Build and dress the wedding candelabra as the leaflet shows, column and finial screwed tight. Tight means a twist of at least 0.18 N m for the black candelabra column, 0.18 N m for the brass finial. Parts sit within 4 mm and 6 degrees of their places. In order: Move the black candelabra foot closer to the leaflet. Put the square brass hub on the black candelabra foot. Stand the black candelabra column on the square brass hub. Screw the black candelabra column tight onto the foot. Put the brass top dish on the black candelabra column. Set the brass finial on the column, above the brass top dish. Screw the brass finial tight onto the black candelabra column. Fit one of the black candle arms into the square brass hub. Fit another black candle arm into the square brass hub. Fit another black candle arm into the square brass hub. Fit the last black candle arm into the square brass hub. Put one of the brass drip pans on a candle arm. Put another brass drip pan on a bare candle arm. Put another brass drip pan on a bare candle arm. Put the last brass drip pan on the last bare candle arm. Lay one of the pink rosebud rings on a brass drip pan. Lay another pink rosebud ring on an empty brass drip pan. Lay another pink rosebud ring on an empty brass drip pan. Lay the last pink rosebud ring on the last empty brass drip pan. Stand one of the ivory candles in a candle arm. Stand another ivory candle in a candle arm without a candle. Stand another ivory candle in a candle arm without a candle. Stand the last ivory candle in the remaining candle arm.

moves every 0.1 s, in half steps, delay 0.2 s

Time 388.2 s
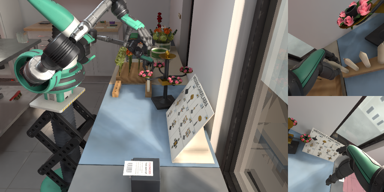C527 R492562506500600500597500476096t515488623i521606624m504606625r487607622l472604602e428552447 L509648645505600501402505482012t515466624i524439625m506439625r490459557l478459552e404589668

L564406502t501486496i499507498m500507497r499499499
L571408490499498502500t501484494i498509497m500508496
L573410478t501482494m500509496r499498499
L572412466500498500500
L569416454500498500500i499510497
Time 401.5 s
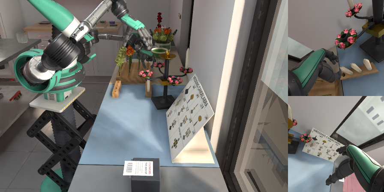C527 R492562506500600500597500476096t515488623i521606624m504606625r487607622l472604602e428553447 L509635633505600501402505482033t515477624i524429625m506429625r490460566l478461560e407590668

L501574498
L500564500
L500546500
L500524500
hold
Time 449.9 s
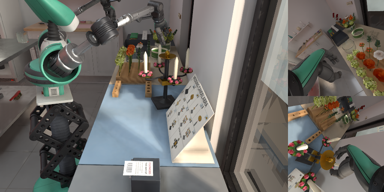C527 R529577576535592484502516599042t515518625i523575625m506576625r490540566l479539559e458547502 L441571703506600507487507401033t515477624i524429626m506429625r490460566l479461560e361564684

R526512515527550527500
R524510514523544525500
R517506511518532518500
hold
R500500500
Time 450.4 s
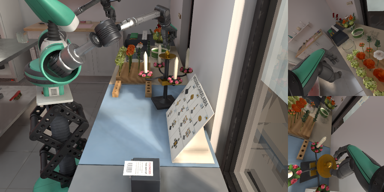C527 R534581581506600500545498589042t515518625i523575625m506576625r490540566l479539559e461550505 L441571703506600507487507401033t515477624i524429626m506429625r490460566l479461560e361564684

hold
hold
hold
R502514496
R504530493499500502500
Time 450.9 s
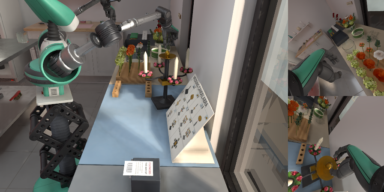C527 R535581581503600503551496586042t515518625i523575625m506576625r490540566l479539559e461550505 L441571703506600507487507401033t515477624i524429626m506429625r490460566l479461560e361564684

R504544493e502506492
R502544496
R501538498
R498528499
R498514499
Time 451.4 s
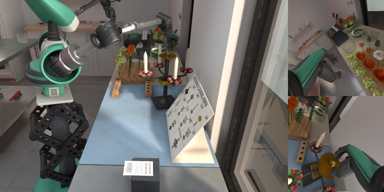C527 R536591580502600503551496586042t515518625i523575625m506576625r490540566l479539559e462552503 L441571703506600507487507401033t515477624i524429626m506429625r490460566l479461560e361565684

hold
R500500500
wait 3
Rt500503500
R500498500500496500500t501508499i500497500m500497500r500501499l500500499
R500498500502486501500t500503500i500499500m500499500r500501500l500500501
R500500500502474501500t500506499i500497500m500497500r500500499l500500499
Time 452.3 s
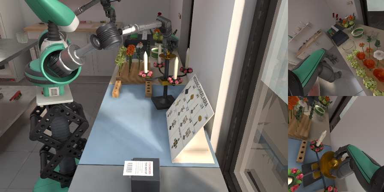C527 R536593580502600503550496586041t515520625i523575625m506576625r490540566l479539559e462553502 L441571703506600507487507401033t515477624i524429626m506429625r490460566l479461560e361565684

R500500500500456500500t500497500i501500500m500499500r500500501l500500501
R500500500500444500500
R500500500500448500500i500501500
R500500500500462500500
R499500502500480500500
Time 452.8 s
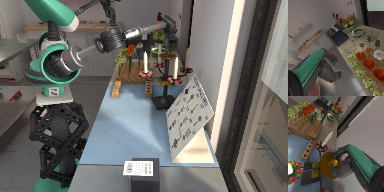C527 R536593580501600504519496598037t515522624i524573625m506573625r490540566l479539560e467560509 L441571703506600507488507401033t515477624i524429626m506429625r490460566l479461560e361565684

hold
R498498499
hold
Rt500502500i500498500m500498500
Rt500508500i500492500m500492500
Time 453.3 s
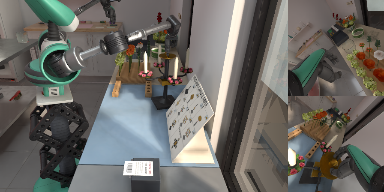C527 R536593581500600504506496600038t515521624i524573625m506573625r490540566l479539560e468562513 L441571703506600507487507401033t515477624i524429626m506429625r490460566l479461560e361565684

Rt500511500i500488500m500489500
R501498498t500508500i500492500m500492500
Rt500505499i499498499m500498499r500500499l500500499
Rt502518494i498493497m499493496r500500497l500500497
Rt503530487i498486494m499487493l501500497
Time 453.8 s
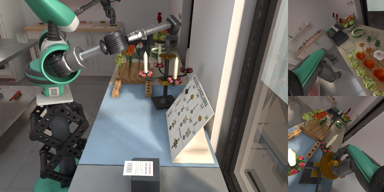C527 R536593581500600504506496600025t515527625i524567626m506566626r490540566l479539560e468562513 L441571704506600506488507401033t515477624i524429626m506429625r490460566l479461560e361565684

Rt503530487i498484494m499486493r500500497
R500498500t503531487i498481494m500483493r500500497l501501497
hold
Rr500500497
Rr500500497l500500498
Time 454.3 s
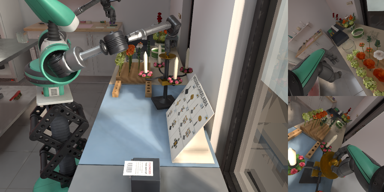C527 R536593580500600504506496600022t516530623i524567625m506566624r490540563l479539557e468562513 L441571703506600507487507401033t515477624i524429626m506429625r490460566l479461560e361565684

hold
Rr500501497l500500498
hold
hold
Rr499501499l500501499
hold
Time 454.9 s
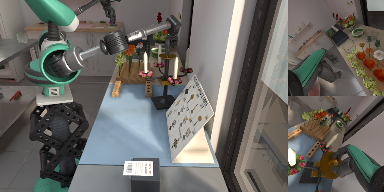C527 R536593581500600504506496600022t516530624i525566625m506566625r491541557l479540552e468562513 L441571703506600507487507401033t515477624i524429626m506429625r490460566l479461560e361565684

R498498499500502500500
R498500499500510500500r500501499l500501499
R498500499500518500500
R499502497500526500500
R501502498500532500500
R501502498500532500500
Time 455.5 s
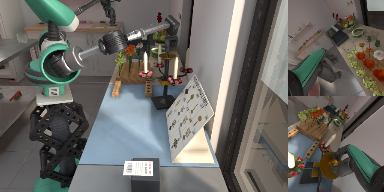C527 R536593581501600504515496599022t514530624i525566625m507566625r490542556l478542551e467561510 L441571703506600507487507401033t515477624i524429626m506429625r490460566l479461560e361565684

R501502498500530500500
R503502499500526500500t509531487m499482493
R504502497500522500500
R504502497t512531487i496485495
R504502497500506500500
